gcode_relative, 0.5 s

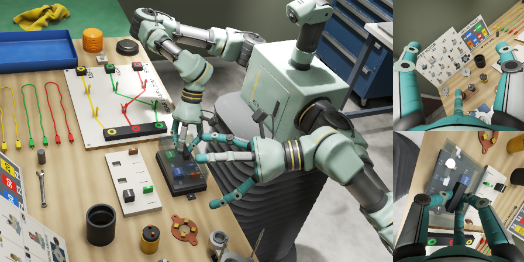R 391 21 106, 20 33 -92, 97 -17 15, 7, tips 0 -20 146, 4 5 146, -5 5 146. L 511 319 368, 84 -42 -35, -43 -90 6, 142, tips 0 82 147, 71 -41 147, -71 -41 147. Base. Camera 886 800 971, -43 -63 -65, -88 44 16

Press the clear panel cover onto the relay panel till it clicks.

T1 G91 G1 X1.4 Y3.4 Z-4.1 A0.8 B0.2 C3.7 S48.4
T1 M100 (middle) 0.0 0.4 0.9
